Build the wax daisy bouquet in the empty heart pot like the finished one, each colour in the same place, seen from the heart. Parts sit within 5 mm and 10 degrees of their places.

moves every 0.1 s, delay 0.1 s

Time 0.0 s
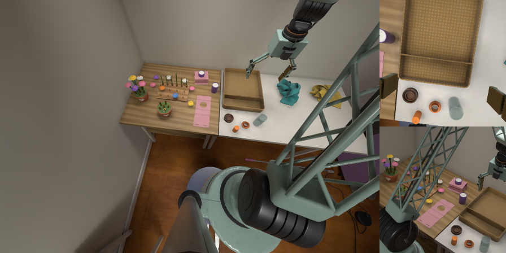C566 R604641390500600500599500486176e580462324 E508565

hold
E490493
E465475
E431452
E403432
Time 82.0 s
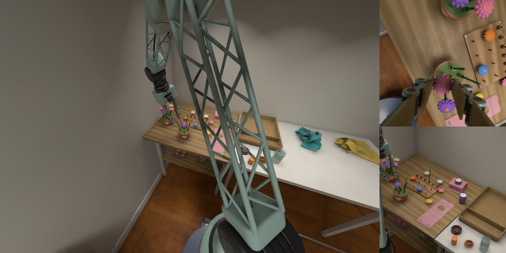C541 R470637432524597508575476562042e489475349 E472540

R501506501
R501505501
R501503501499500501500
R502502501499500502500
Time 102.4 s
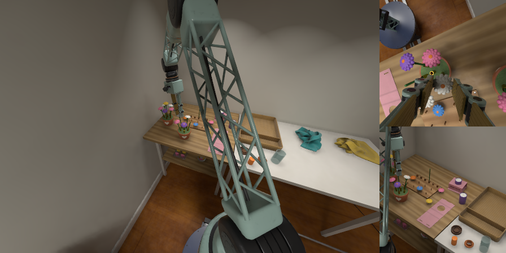C541 R475638449515597480439524575042e496492372 E472540

R501505499
R501504499
R501503499501500501500
R501502498502500501500
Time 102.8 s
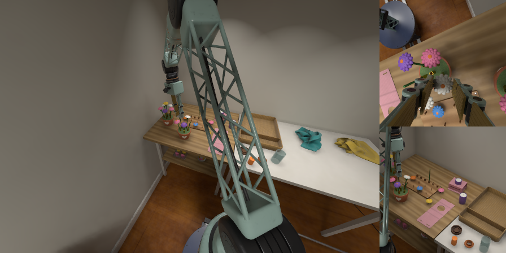C541 R475640449514597481439524575042e496492372 E472540

R501502498502500501500
R500503499
R501503500
R501502500
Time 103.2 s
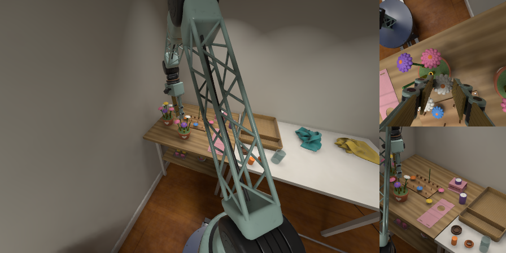C541 R476641448513598483438522576042e497491371 E472540

hold
R500502500
hold
hold
hold
R500500500
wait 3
R500500500500500500503
hold
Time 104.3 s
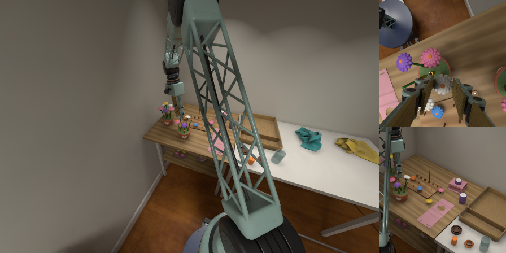C541 R476641448513598483438522576042e497491372 E472540

R500501500
R500502500
R500502500
hold
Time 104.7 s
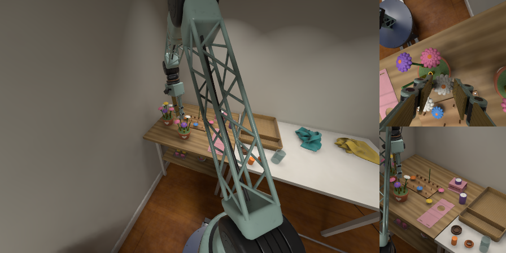C541 R476642448513598483438522576045e497491372 E472540

hold
R500500500500500500510
hold
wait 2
R500499500
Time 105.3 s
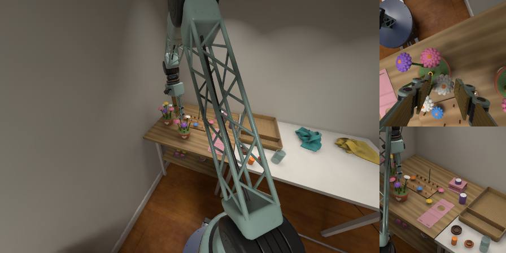C541 R476642448513598483438522576055e497491372 E472540

R499490502
R498479505
R508472509501504500500
R522473515503509500500
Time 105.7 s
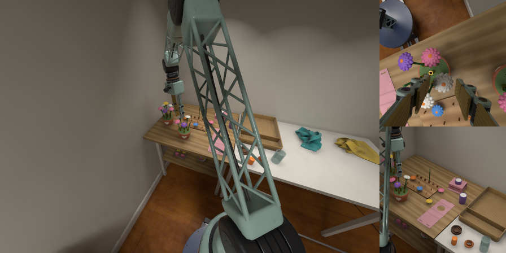C541 R475637449513598483438522576055e497490371 E472540

R536485519504512500500
R543501520504514501500
R546513520504515500500
R547516519505516500500
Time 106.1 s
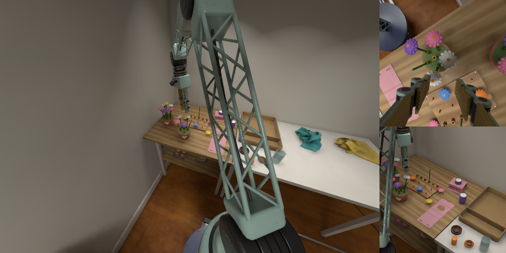C541 R489631456510598486452517586055e506487371 E472540

R545519518505516500500
R546521518505515500500
R544524518505515500500
R543524517506516500500
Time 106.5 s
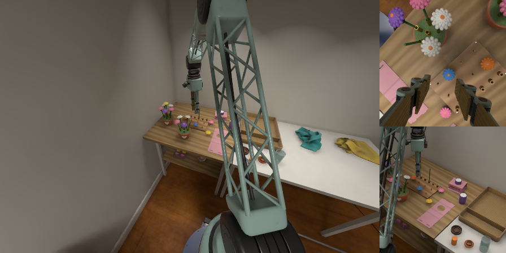C541 R509639464506599489473512596055e518490376 E472540

R543525517506516500500
R542526517505515501500
R541529516505515501500
R540529515505515501500
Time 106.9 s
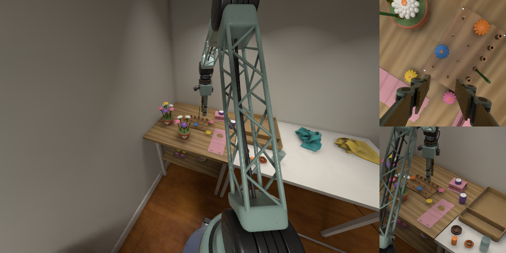C541 R527650472502600494497506600055e530495382 E472540

R535528513504513501500
R528525511504511500500
R518521508503507500500
R510515504
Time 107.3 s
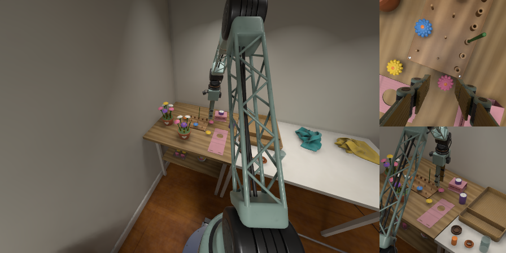C541 R542662477499600498517502599055e540502388 E472540

R505509502
hold
hold
hold
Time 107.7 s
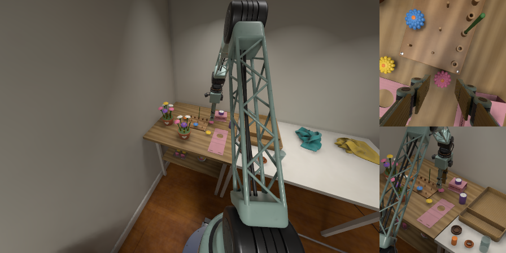C541 R545666479499600500519501598055e542504390 E472540

R500510499
R501519499
R501524499
R501520500
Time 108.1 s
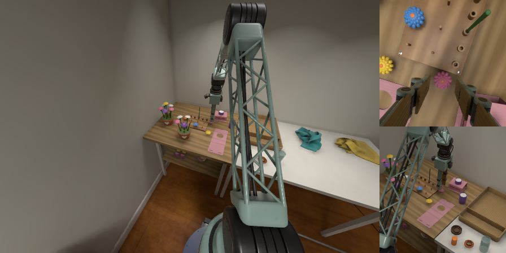C541 R545670478500600500519500598055e542506391 E472540

R500516500
R500512500
R500505500
hold
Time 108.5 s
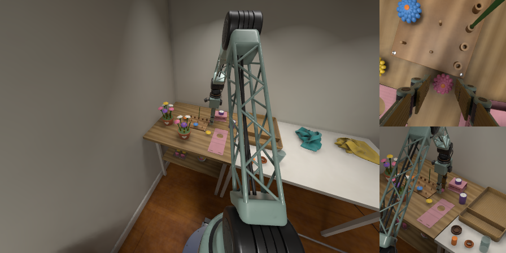C541 R545677478500600500519500598055e542510394 E472540

R500500500
hold
R500500500500500500485
hold
hold
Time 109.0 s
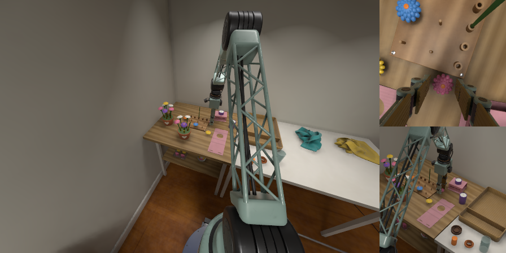C541 R545678478500600500519500598055e542511394 E472540

hold
hold
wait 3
R500487500
R499474499500502500500
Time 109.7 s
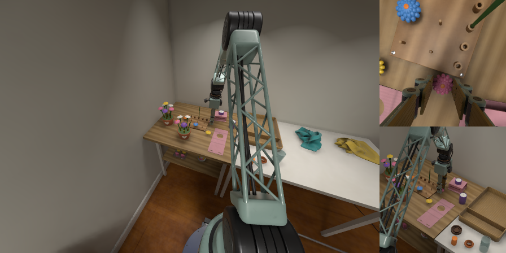C541 R545678478500600500519500598042e542511394 E472540

R495467495500507501500
R490470490500512502500
R488473487500516502500
R487475485500518503500
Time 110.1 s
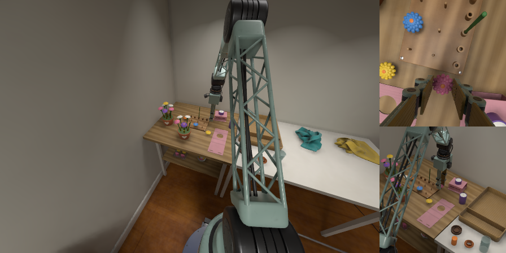C541 R543666476498600501528500596042e541502388 E472540

R485479485499518503500
R485479483499518504500
R484480483499518504500
R485480483498518504500
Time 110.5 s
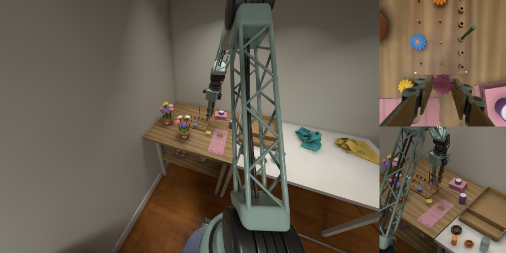C541 R537656470495600503553501585042e539493379 E472540

R483482482498518504500
R483482482498518504500
R482482482498518504500
R482483482497517504500
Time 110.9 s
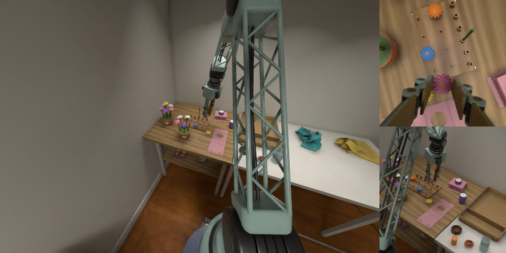C541 R530648462491599504574504567042e537484371 E472540

R483483482497517504500
R483484481497518504500
R482484481497518504500
R481485481497517504500
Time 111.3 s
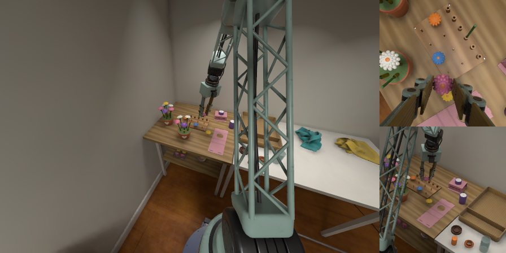C541 R522640454487599505589510545042e534477363 E472540

R481486481497517505500
R481487480497517505500
R481487480496517505500
R480488480496517504500
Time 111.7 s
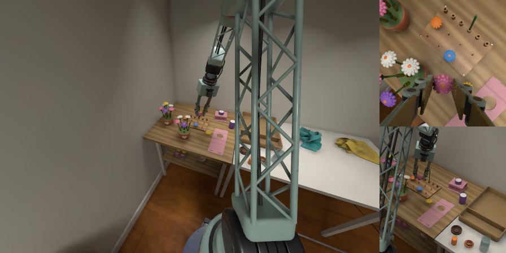C541 R514634446482598506597516519042e532471354 E472540

R480491480496517504500
R479493480496517505500
R480501481496515504500
R481509484497511503500
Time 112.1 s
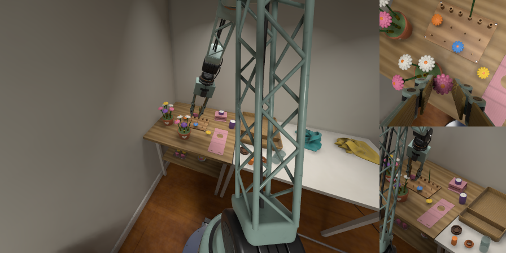C541 R506630437479597507597522492042e529466346 E472540

R487513491498505502500
R495512497
R499508501
hold
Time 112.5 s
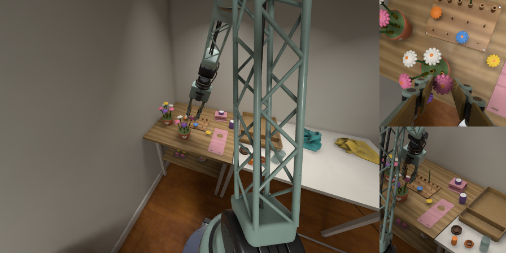C541 R500634432477597507595524482042e527466347 E472540

hold
hold
hold
R499501500
R497502500
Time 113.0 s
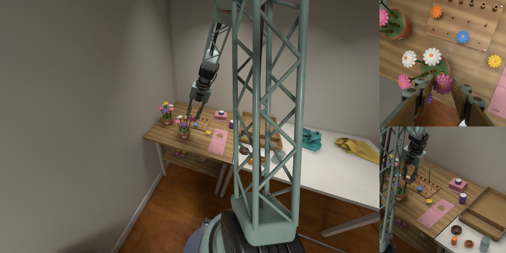C541 R500635433476597506595524482042e527467347 E472540

R497503500
R499504500
R499505501
R499505501
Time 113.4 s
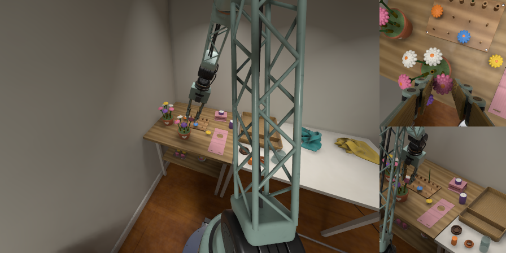C541 R499636433477597506595524482042e527467348 E472540

R498505500
R499505500
R498504500
R498503500500500499500
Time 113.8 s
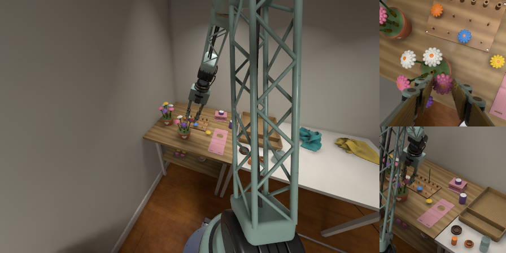C541 R498638433476597506595524482042e526468350 E472540

R498503500500501498500
R499503501499500498500
R499503501
R499503501500500499500
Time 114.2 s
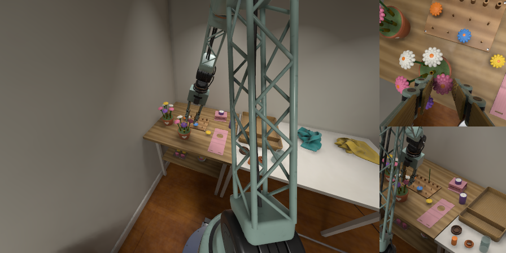C541 R498640433478597506596522482042e525469351 E472540

R499503500
R500502500
R500502500
hold
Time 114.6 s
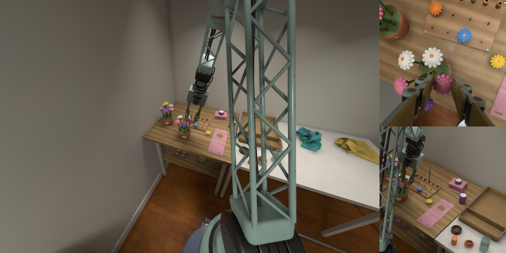C541 R497641433479598506596521482042e524470352 E472540

hold
hold
R500500500
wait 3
R500500500500500500503
hold
R500501500
hold
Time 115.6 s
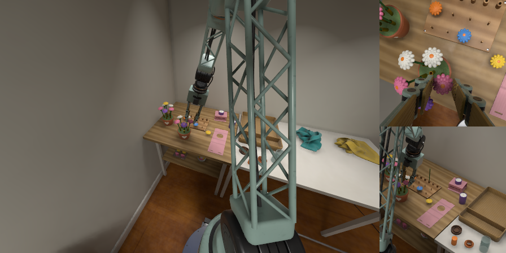C541 R497641433479598506596521482044e524470351 E472540

R501501500
hold
hold
hold
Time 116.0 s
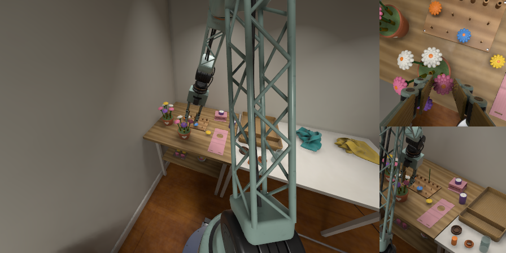C541 R498641433479598506596521482045e524470352 E472540

R500500500500500500511
hold
hold
hold
R501496500
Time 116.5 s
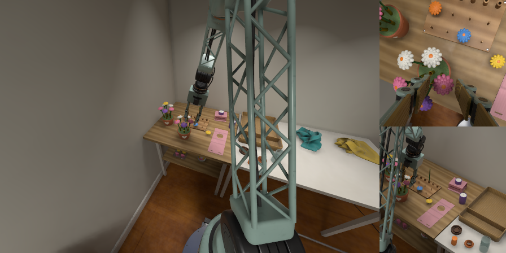C541 R498641433479598506596521482056e524470352 E472540

R504485499
R507477505
R512477522500498498500
R515485539500497497500
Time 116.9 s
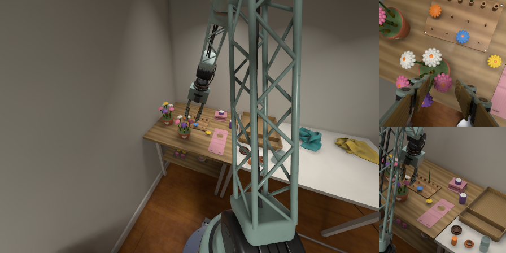C541 R499636434479598506596522482056e526467349 E472540

R516493548499496496500
R516498550500496495500
R515503551501496495500
R515505550501496495500
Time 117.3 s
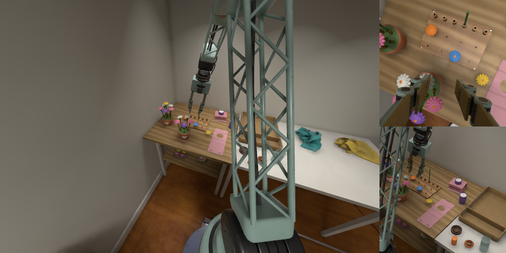C541 R506631452484599504598516487056e527474357 E472540

R516507551502496495500
R515509551502496494500
R515511550502496494500
R513515548502496495500
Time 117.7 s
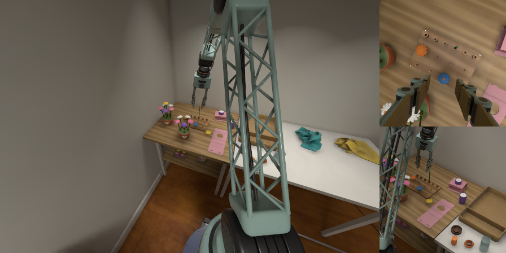C541 R513633474491600502599509493056e527486373 E472540

R512521542502497496500
R509525532503498497500
R503528517503499498500
R500525505
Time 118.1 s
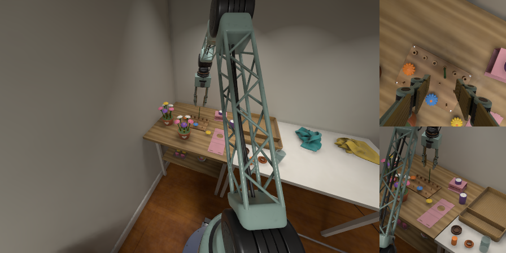C541 R518641491496600501600504498056e528500386 E472540

R499520501
R500514500
R500507500
hold
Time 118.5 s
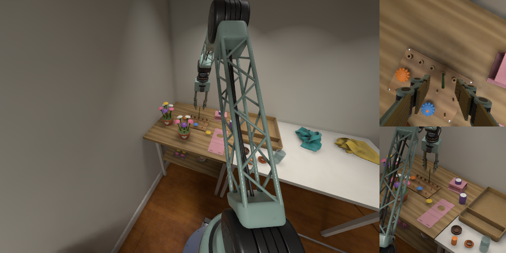C541 R518650493497600503600503498056e527504389 E472540

hold
hold
R500501500500500500460
R500500500500500500460
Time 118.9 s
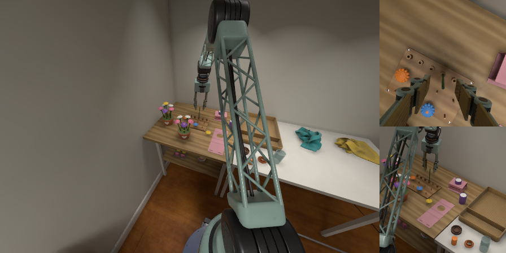C541 R518650493497600504600503498056e527504389 E472540

R500500500500500500460
R500500500500500500460
R500500500500500500462
hold
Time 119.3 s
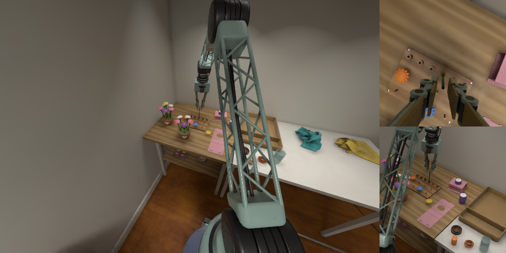C541 R518650493497600504600503498016e527504389 E472540

hold
hold
hold
hold
R500487499
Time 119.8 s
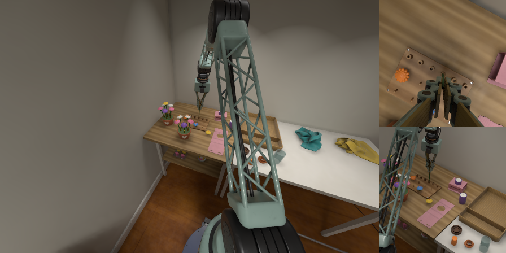C541 R518650493497600504600503498004e527504389 E472540

R500472498
R497457493
R493452488499500500500
R489451480
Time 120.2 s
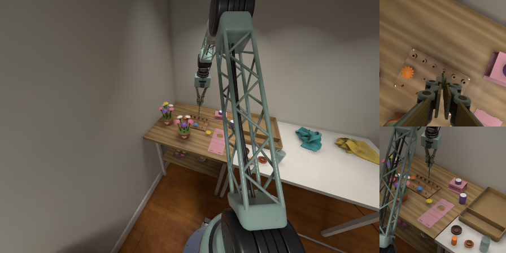C541 R517637491497600505600503498004e527498384 E472540

R485453474498500499500
R481457470
R480459467497500499500
R479462465
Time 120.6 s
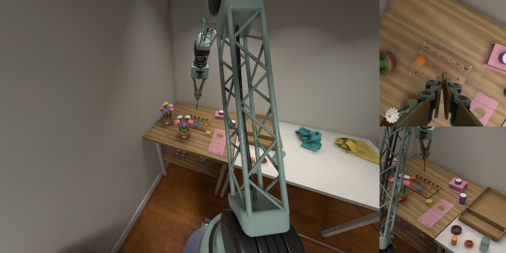C541 R510618479498600505600502498004e524485371 E472540

R477465463
R475469461497500500500
R474474459
R473482456
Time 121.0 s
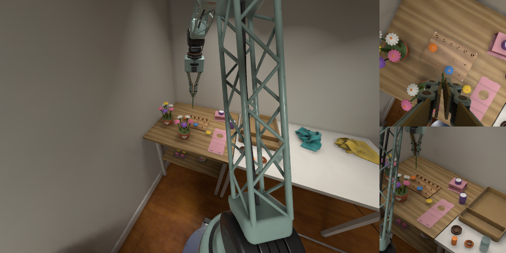C541 R500603463499600504600502498004e520473356 E472540

R472491454497499500500
R472507456
R475523461497500500500
R481539471497500500500
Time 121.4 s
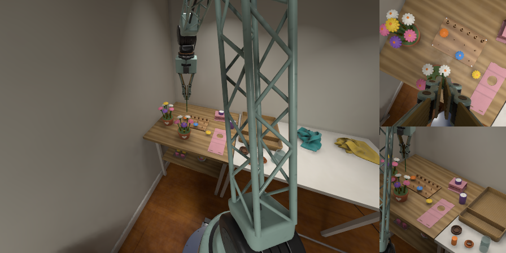C541 R489602445499600503600501499004e516464342 E472540

R488547481497500500500
R494546491
R498537496
R499526498
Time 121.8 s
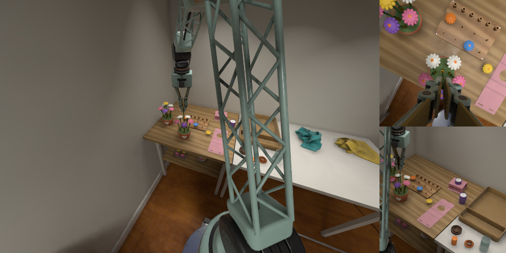C541 R484621437500600499600500498004e511467345 E472540

R499518499
R500508499
hold
hold
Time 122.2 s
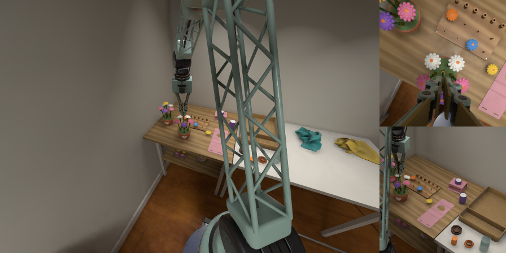C541 R484627437500600500600500498004e510469348 E472540

hold
R500501501
hold
R501502501
R501503500
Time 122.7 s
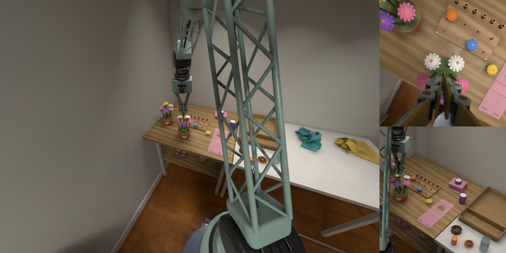C541 R484627437500600500600500498004e510470348 E472540

R500505500
R500505500
R500505500
R500504500
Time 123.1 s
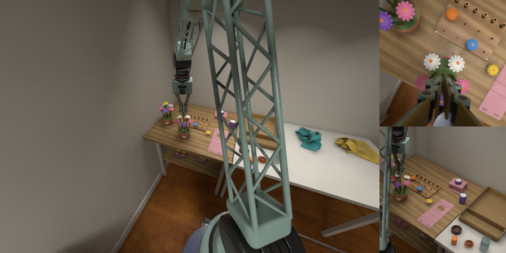C541 R484629437500600500600500498004e510470349 E472540

R500504500
R500504500
R500505500
R500505500
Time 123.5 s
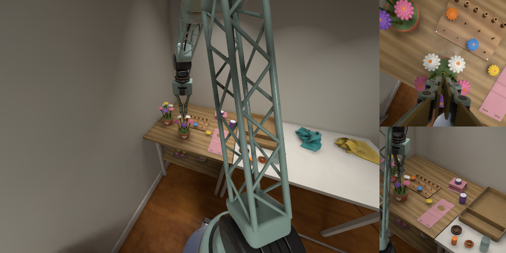C541 R484631437500600500600500498004e510471350 E472540

R500504500
R500504500
R500505500500500501500
R500505500
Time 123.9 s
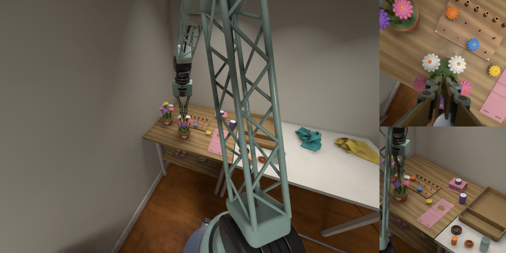C541 R484633437500600500600500498004e509472352 E472540

R500505500
R500505500
R500505500500500501500
hold
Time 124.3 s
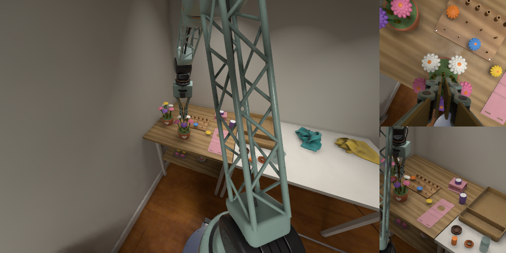C541 R484635437499600500600501498004e509472353 E472540

hold
R499500500
hold
hold
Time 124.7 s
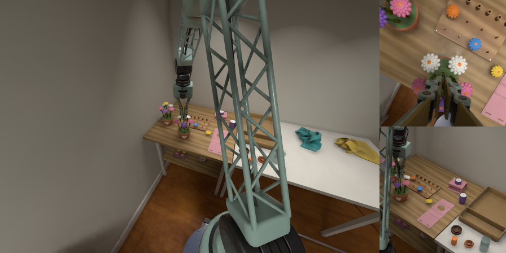C541 R484636437499600500600501498004e509473353 E472540

hold
R500500500500500501516
hold
hold
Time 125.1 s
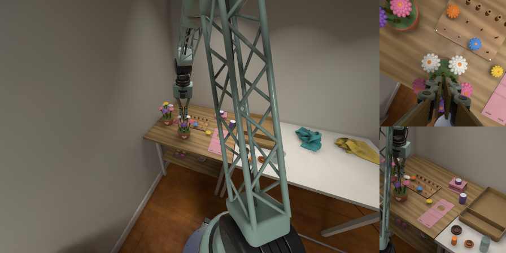C541 R484636437499600500600501498005e509473353 E472540

hold
hold
hold
hold
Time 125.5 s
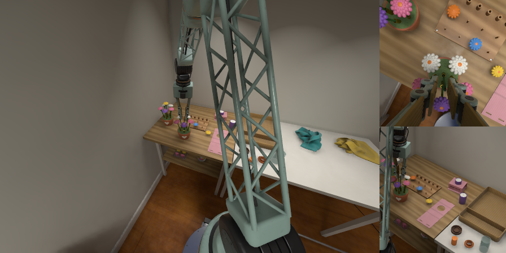C541 R484636437498600500600502498022e510472353 E472540

hold
R500489500500500500534
R502478500
R512471501
